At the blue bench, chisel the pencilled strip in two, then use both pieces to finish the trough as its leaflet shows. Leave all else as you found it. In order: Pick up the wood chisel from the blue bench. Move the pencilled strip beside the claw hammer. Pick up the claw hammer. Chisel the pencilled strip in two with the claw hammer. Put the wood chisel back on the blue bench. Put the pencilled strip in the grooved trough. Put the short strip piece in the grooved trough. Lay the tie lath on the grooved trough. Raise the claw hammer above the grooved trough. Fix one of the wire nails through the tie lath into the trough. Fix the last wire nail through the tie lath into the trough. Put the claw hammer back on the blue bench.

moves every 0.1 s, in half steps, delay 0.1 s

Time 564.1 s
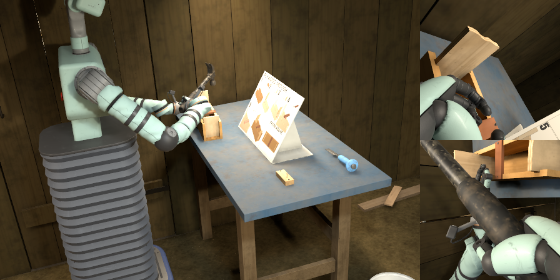C525 R444678757425473561518580557000t533555580i518529562m498529560e439675650 L469704801597502476478467408012t515478591i515443592m505463563e353688812

R496318499563500464500
R494356497553498471500
R499536499496500501500e486514503
R499728499436502534500e471532484
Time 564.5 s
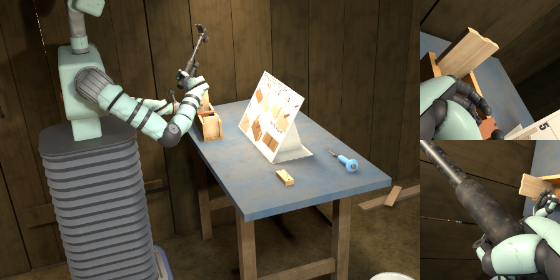C525 R444645757419469550530551580000t533555580i518529562m498529559e443672652 L469704801597501476478467408012t515478591i515443592m505463563e353688812

R499814496407502551500e476528504
R499790493412502544500e489514544
R497570494477500505500e498500510
R493330498550500465500e508492465
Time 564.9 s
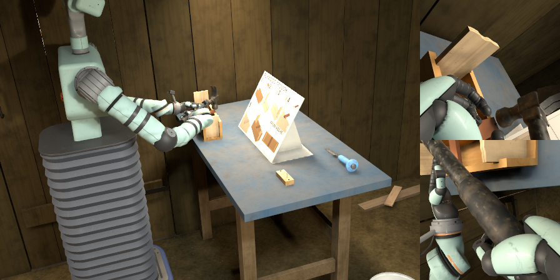C525 R445702758429477566505592538000t532555580i518529562m498529560e438677655 L469704801597502476478467408012t515478591i515443592m505463563e353688812

R493234501579498452500
R496232499586498450500
R496298496570498463500
R500378497543500478500
